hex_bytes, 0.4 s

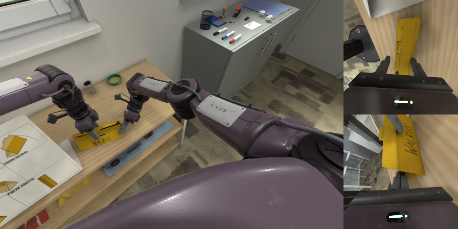R -245 623 316, -50 57 -65, -30 59 75, 1. L -336 569 289, 5 99 -10, -37 11 92, 58. Base. Camera 650, 0 83 55, 100 0 0

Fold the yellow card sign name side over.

800800800800800800FFF8047F17FB80080080078A800800800
